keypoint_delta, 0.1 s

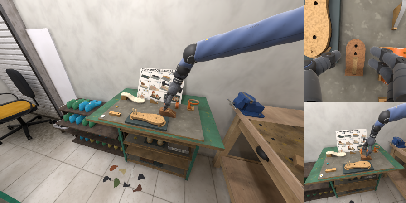R 99 377 613, -29 95 9, 28 -1 96, 64, tips 0 -44 177, 15 43 178, -15 42 178. Base. Head -9 30. Camera 475, 0 50 87, 100 0 0

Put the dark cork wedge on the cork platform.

R502500501498500497501500505t500500500i500500500 B500500500 E501501
